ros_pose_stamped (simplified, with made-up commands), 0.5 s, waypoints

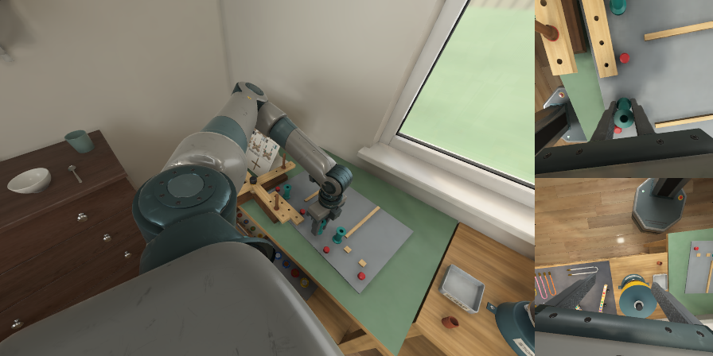R 604 -303 390, 0 0 -100, 0 100 0, 128. L 437 316 39, 0 0 -100, 99 13 0, 33. Base. Head 62 45. Camera 94 72 690, 33 62 -71, 88 -47 0
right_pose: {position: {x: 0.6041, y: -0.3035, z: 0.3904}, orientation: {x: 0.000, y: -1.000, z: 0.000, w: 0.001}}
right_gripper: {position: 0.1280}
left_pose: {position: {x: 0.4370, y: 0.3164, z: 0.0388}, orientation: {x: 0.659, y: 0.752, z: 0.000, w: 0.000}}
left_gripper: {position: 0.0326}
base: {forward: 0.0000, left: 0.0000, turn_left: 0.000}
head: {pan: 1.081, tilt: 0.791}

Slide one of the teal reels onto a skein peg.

right_pose: {position: {x: 0.6033, y: -0.3030, z: 0.3910}, orientation: {x: 0.000, y: -1.000, z: 0.000, w: 0.000}}
left_pose: {position: {x: 0.4111, y: 0.4963, z: 0.1254}, orientation: {x: 0.659, y: 0.752, z: 0.000, w: 0.000}}
left_gripper: {position: 0.0215}
base: {forward: 0.0001, left: -0.0001, turn_left: 0.000}
